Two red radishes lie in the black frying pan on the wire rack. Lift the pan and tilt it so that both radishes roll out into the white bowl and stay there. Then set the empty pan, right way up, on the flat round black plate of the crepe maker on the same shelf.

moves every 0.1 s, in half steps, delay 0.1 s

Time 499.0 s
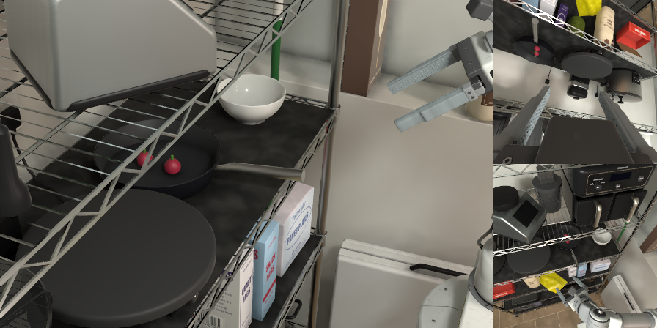C534 R552623468420559508496509401080e649616527

hold
R500504500
R500512500e500512500
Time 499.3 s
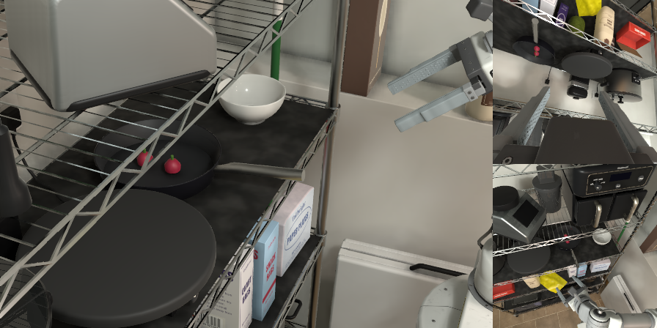C534 R552623467420559509496509401080e649616527

R500524500e500526500
R500536500e500540500
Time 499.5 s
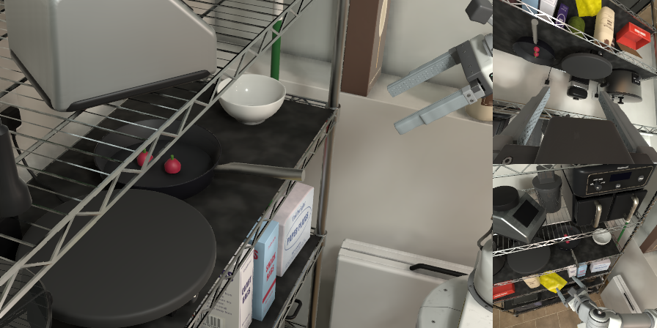C534 R552625468420559509496509401080e649618527

R500546500e500544500
R500556500e503548502
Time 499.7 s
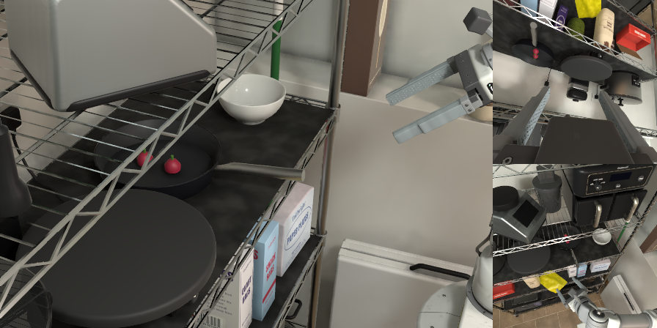C534 R552630467420559509496509401080e649622527

R500556500e503548502
R500550500e502548501
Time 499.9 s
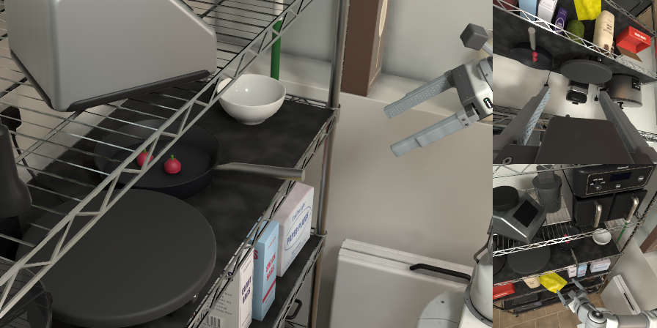C534 R552636468420559509496509401080e649627527

R500544500e500546500
R500544500e500544500
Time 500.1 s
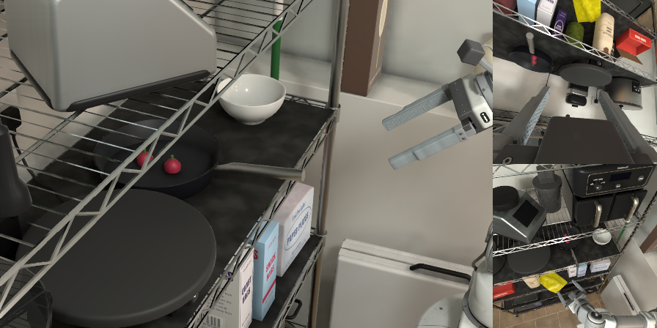C534 R552640468420559509496509401080e649632527

R500544500e500544500
R500544500e500544500
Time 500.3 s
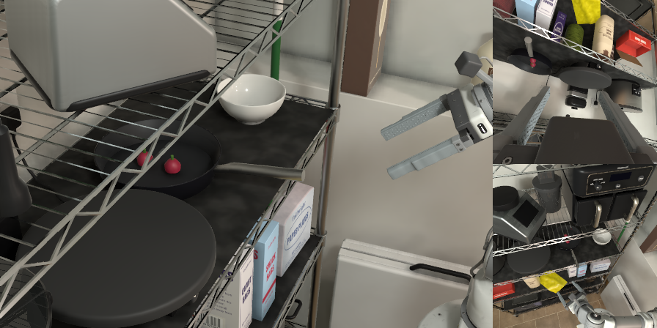C534 R552645468420559509496509401080e649636527

R500544500e500544500
R500544500e500544500
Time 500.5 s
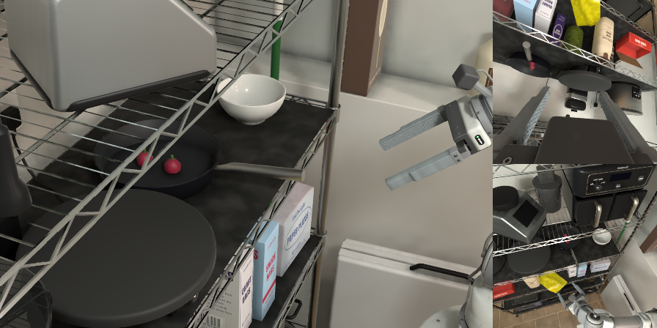C534 R552649468420559509496509401080e649641527

R500544500e500544500
R500542500e500544500
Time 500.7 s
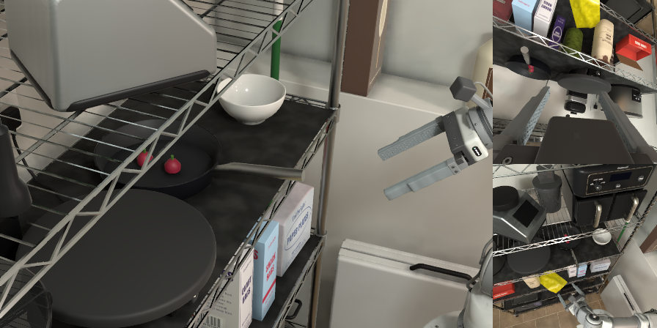C534 R552654468420559509496509401080e649645527

R500544500e500544500
R500542500e498544499
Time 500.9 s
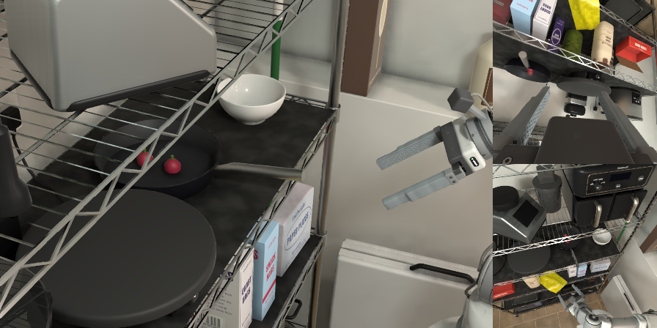C534 R552658468420559509496509401080e649649527

R500546500e500544500
R500544500e500544500
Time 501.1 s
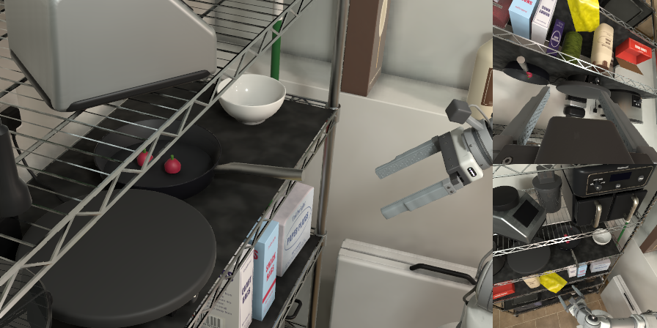C534 R552662468420559509496509401080e649654527

R500536500e498542499
R500522500e495536496
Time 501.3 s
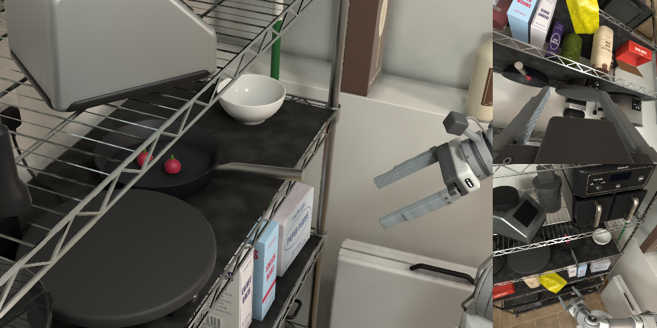C534 R552666468420559509496509401080e649658527

hold
hold
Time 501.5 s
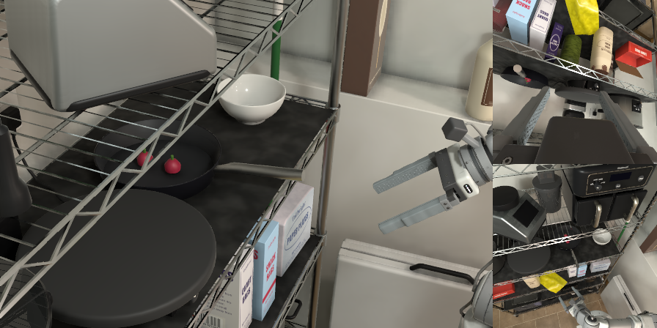C534 R552668467420559508496509401080e649660527

hold
hold
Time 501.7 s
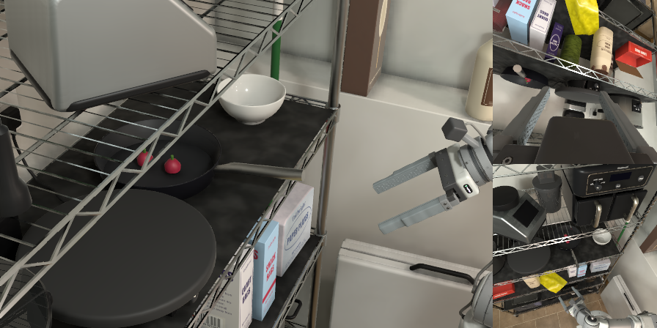C534 R552668468420559509496509401080e649661527

R500502500
hold
R492502507494508501464
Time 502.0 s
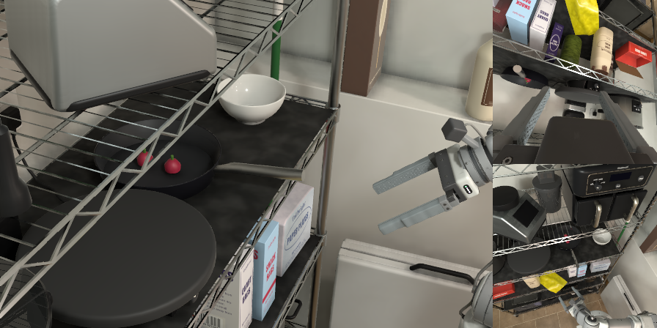C534 R552668467420559509496509401080e649661527

R477504517484520505500
R456506532473536509500
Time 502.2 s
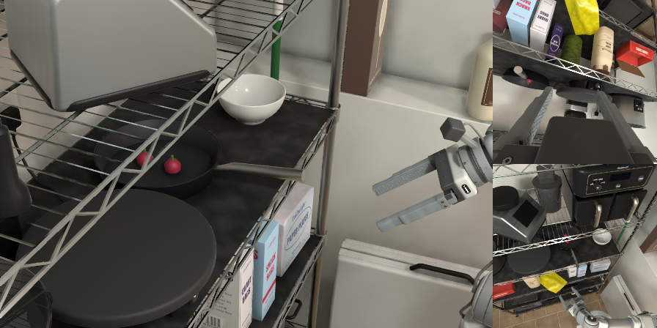C534 R550668469420559511490505401057e649660526

R437508543461550515500
R428508548453560519500
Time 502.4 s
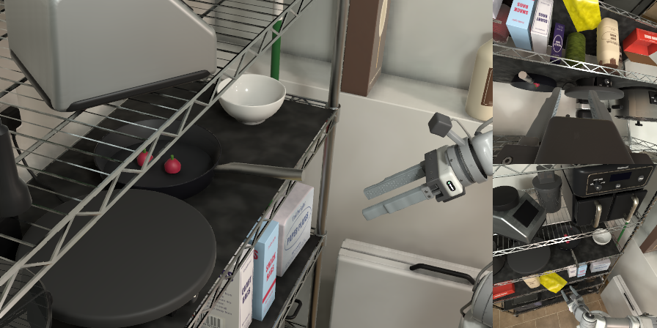C534 R544669473419557516474491404044e650659522

R426508554450562522500
R426508554449562527500
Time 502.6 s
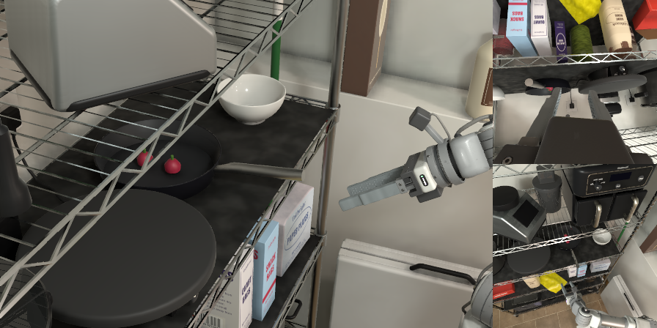C534 R538669477420555522460477411044e651658519

R425510556450560530500e479480449
R423510555449560534500e470480450
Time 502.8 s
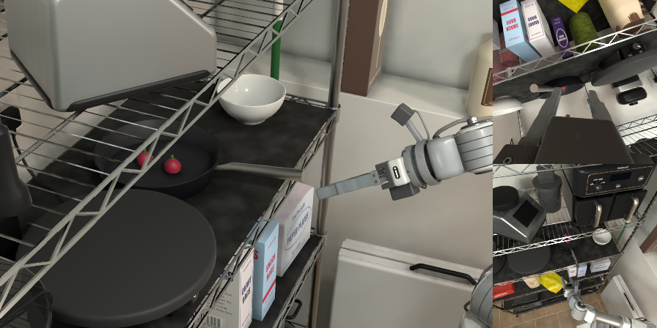C534 R529670484421552532443455432044e649655511

R423508555451558538500
R427506553453556539500
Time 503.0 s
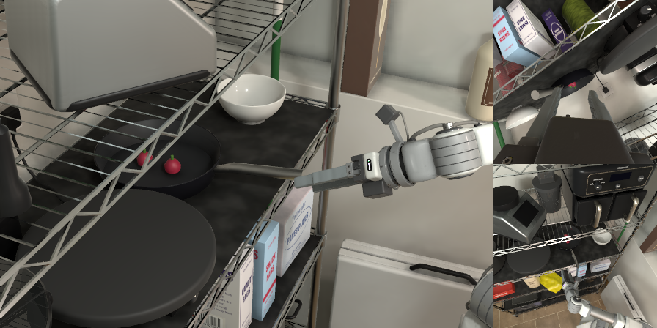C534 R521671489422548540438437453044e645653505

R427508553453554542500
R424508553452552546500
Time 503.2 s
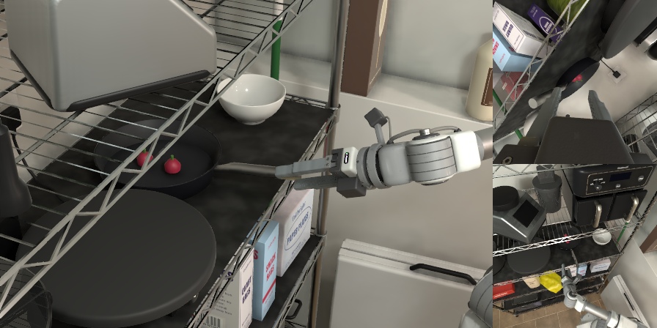C534 R514672495424544547441423477044e640651500

R426508551454550548500
R428506551455550549500
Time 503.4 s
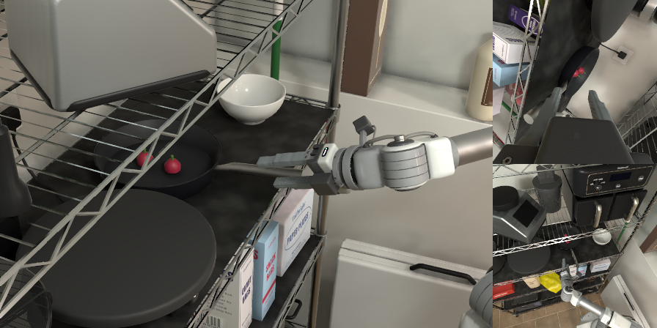C534 R506673500425540553452412499044e634650496

R430508552458548551500
R436506547462542549500
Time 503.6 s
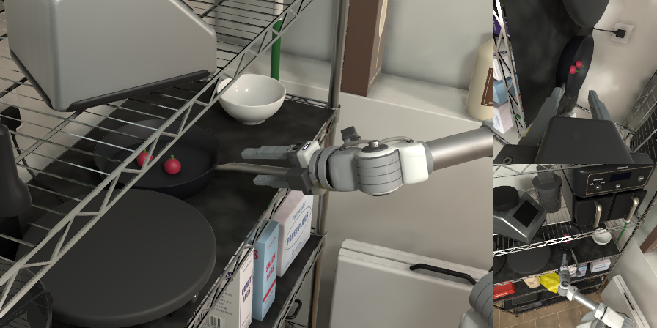C534 R501673504428537558465408515044e630650494

R444506540468534546500
R457504530475526536500
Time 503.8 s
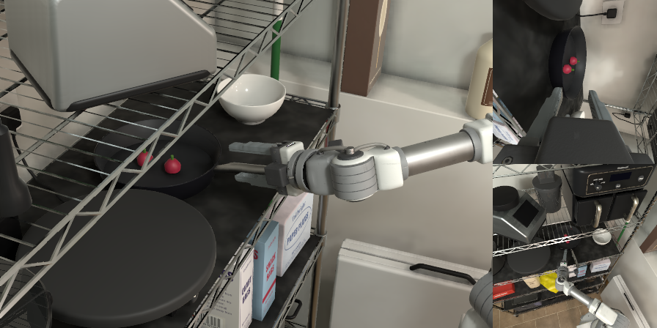C534 R493674510431532565487406533044e620649490

R467502523481518528500
R481500515488512519500
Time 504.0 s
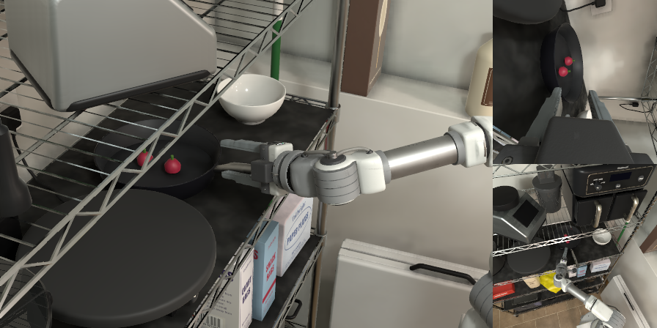C534 R490674511432530567497408539044e617650490

hold
hold
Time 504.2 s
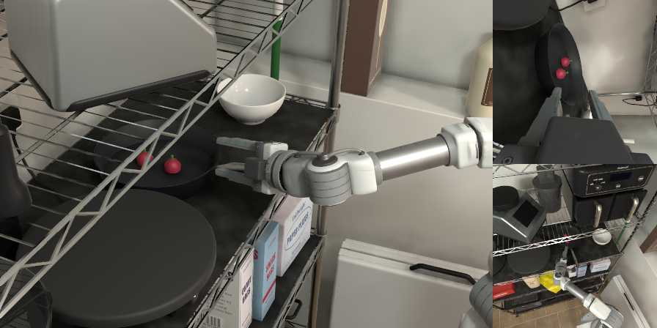C534 R489674513433529569504409542044e614650489

R500500500
hold
R500504500
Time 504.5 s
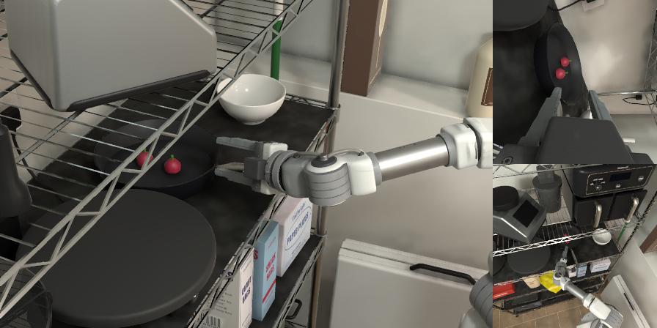C534 R489674513433529569504409542044e614650489

R501514506
R503526512
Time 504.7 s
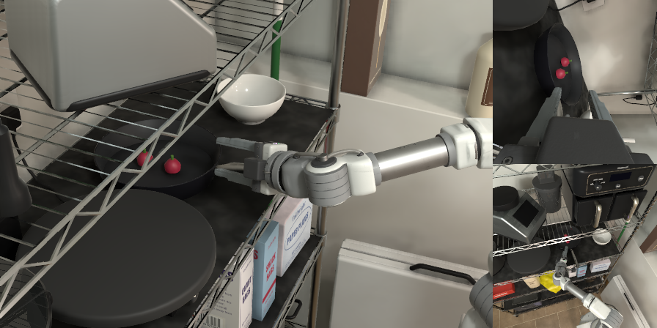C534 R489675513433529569504409542044e614650489

R506540522
R511548528
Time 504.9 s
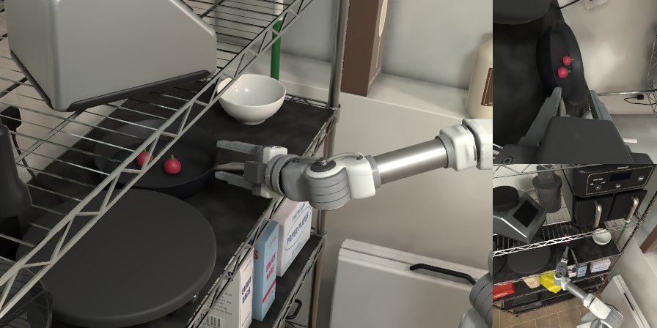C534 R489679515433529569504409542044e615650489

R515548537
R517542543498502499500
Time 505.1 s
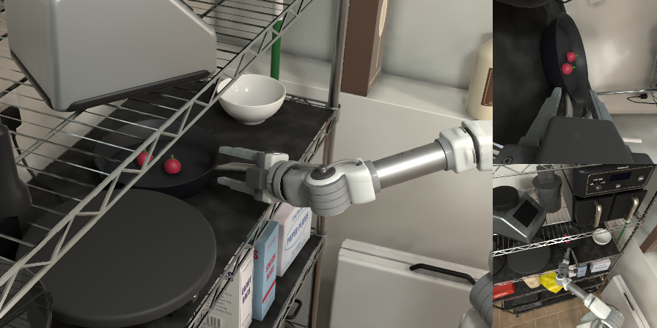C534 R490683518433529569504409542044e615650490

R519532545
R517524538
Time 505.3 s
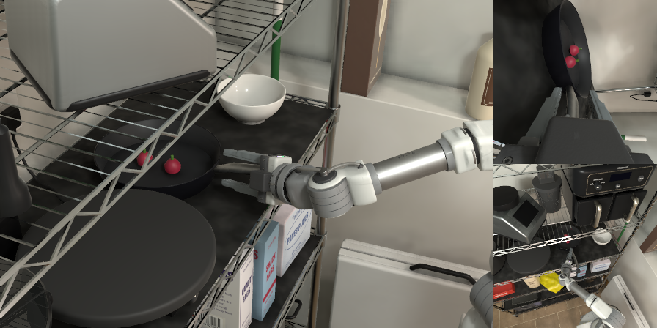C534 R492688523434529569504409542044e617650491

R515516529500500500500
R510510520
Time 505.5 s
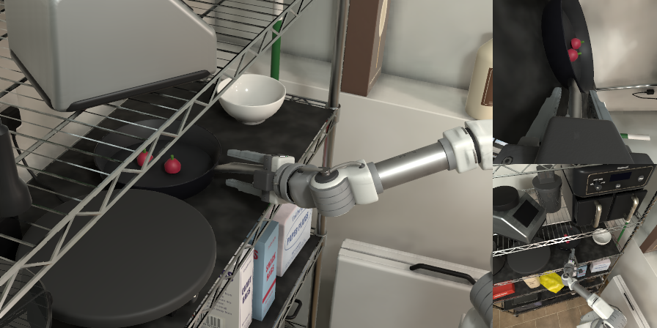C534 R494689526434529569504409542044e618649491

R504506511
hold
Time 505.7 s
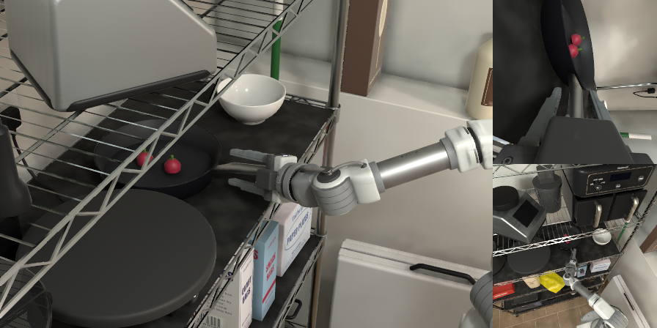C534 R495690528434529569504409542044e619649491

hold
R500500500500500500460
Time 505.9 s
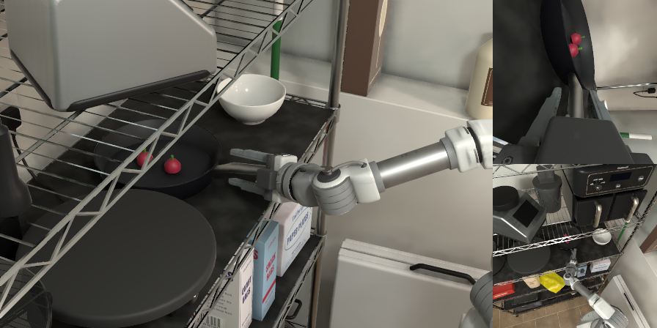C534 R494690528434529569504409542044e619649491

R500500500500500500460
R500500500500500500462
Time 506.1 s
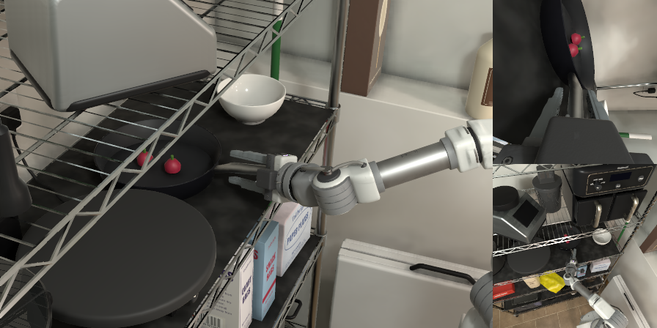C534 R494690528434529569504409542024e619649491

hold
hold
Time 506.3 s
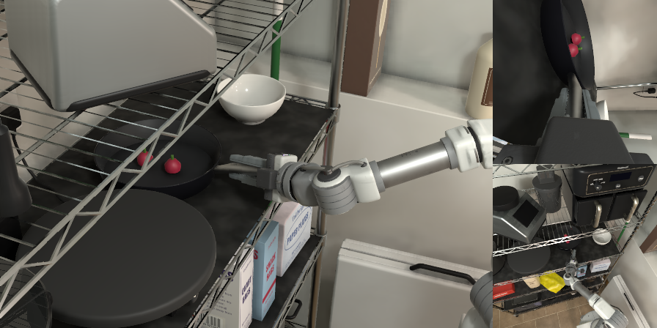C534 R495690528434530569503409542021e619649491

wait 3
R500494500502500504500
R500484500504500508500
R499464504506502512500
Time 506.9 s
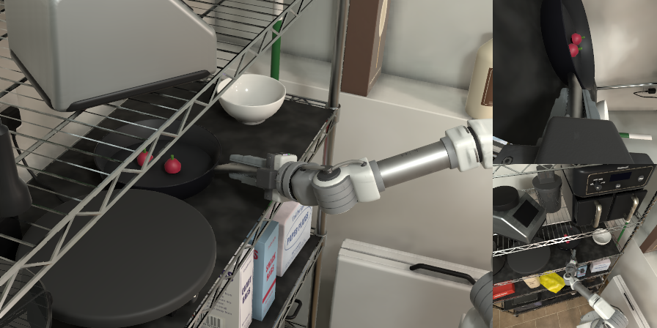C534 R495690528434530569503410542021e619649491

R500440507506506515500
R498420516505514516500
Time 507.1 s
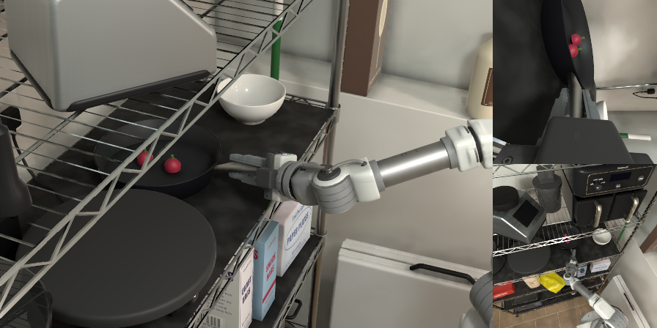C534 R494687528434529570504409542021e619649491

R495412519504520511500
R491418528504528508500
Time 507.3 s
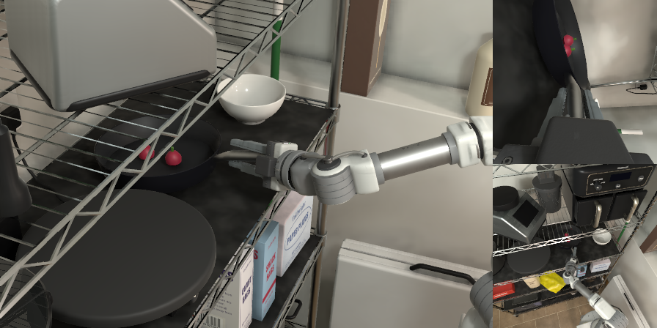C534 R494679530437526573510409540033e617650491

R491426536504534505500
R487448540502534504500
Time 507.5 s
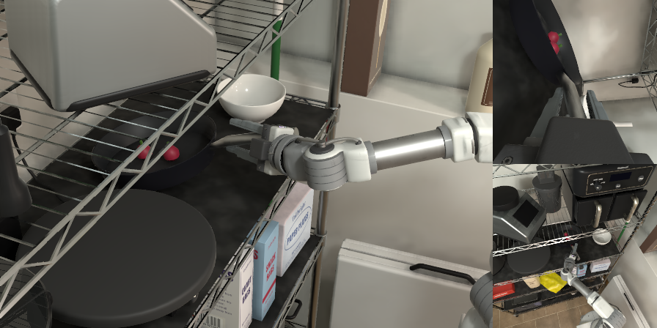C534 R493671533445524580515409538041e612650490

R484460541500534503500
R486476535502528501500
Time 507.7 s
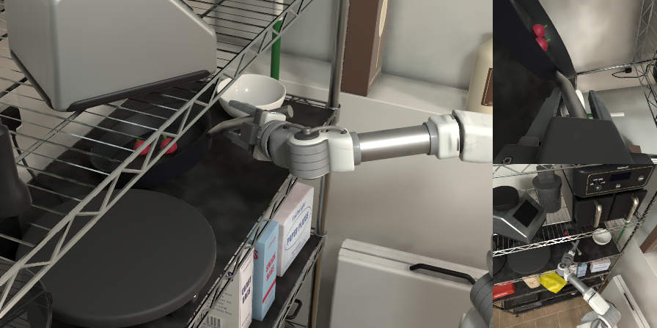C534 R492666537455524586520409536047e604651489

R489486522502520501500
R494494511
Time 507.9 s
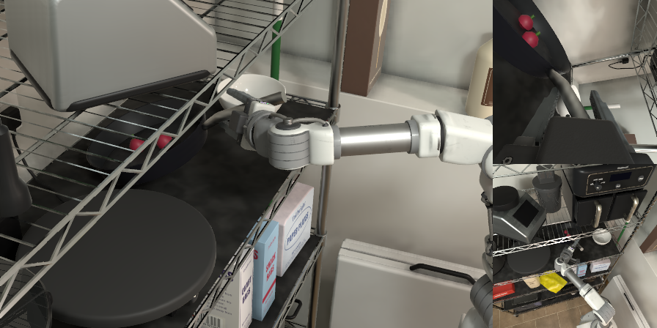C534 R491664540463524590523409534052e599653488

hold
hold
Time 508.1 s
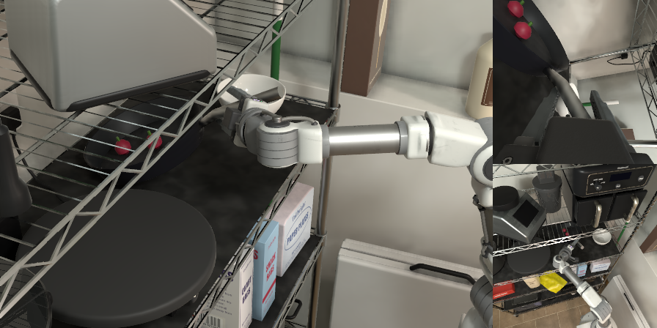C534 R490665541466525591523409534043e597653488

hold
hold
